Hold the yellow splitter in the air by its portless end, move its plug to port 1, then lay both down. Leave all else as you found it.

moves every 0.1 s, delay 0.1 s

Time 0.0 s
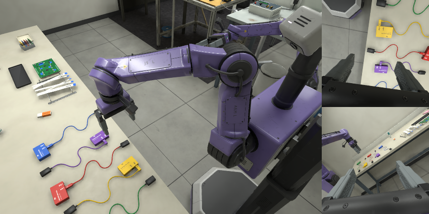C546 R549632478418507444452542577094e668610472 L459640357500600500421500438094e543576354

hold
R497502494498500499500 L500502499499502500500e500501504
R491505484496500497494 L500505497497506500497e501503511
R483509469493500494500 L501509494495512500500e502505518
R476512457490500492494 L501513491493517501496e503507522
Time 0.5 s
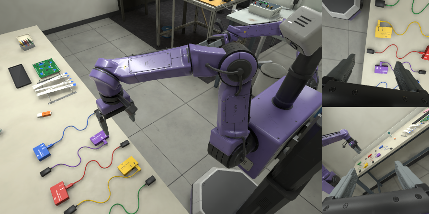C546 R547633475418507444452545576088e667610472 L459641356500600498419499441091e543576355

R471514448488501491500 L501516489492521501500e503506520
R470515444486501490495 L501516489491522501497e504504514
R469516443486501490500 L501517489491523500500e503502509
R469517443486501489494 L501516489491522501496
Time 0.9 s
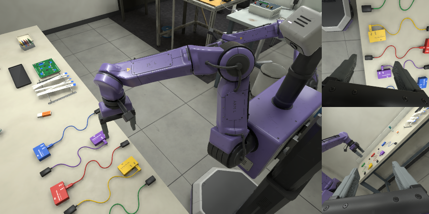C546 R537638456418508443459562567077e660607472 L460646353497599488407493465084e544578362

R469517443486500489500 L500517489491523501500
R469516443486500489494 L500517489491522501497
R469516443486501490500 L500516490491523501500
R469516443486501490494 L500516490491522501496
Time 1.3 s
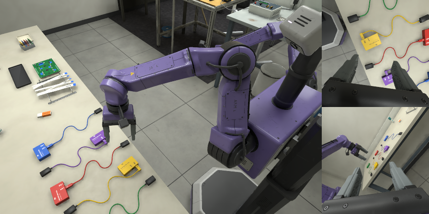C546 R528643440419509442467574558065e651606473 L460652350493598481401491487077e545578362

R469516443486501490500 L500516490491523501500
R469516443486501490494e455516504 L501516489491522501497
R469516443486501489500e453520503 L500516490491522501500
R469516443486501489494e451524501 L500517490491522501496
